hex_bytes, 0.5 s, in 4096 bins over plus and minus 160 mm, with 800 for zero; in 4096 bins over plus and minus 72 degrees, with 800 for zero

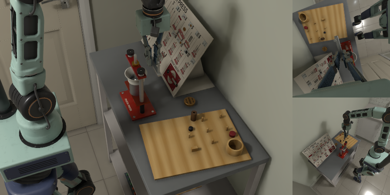R 11 794 975, 0 100 0, -95 0 -32, 12. Base. Camera 1089, -1 71 71, 100 1 0

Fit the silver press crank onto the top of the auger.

51098B6EB8007FA7DFFFF800800800
